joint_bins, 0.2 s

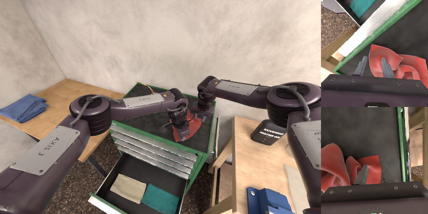R joints 95 22 -125 56 -60 12 -24, 658 -248 995, 16 -8 -98, -45 -89 0, 35. L joints 85 -4 -102 61 -65 2 87, 532 -117 996, 8 -20 -98, 93 37 0, 35. Torso joints 866. Base. Head 0 43. Camera 142 -2 1582, 73 0 -69, 0 -100 0

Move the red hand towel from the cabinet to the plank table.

126 128 128 128 129 127 128 81 126 128 127 127 130 127 127 82 128 128 128 128 128 128
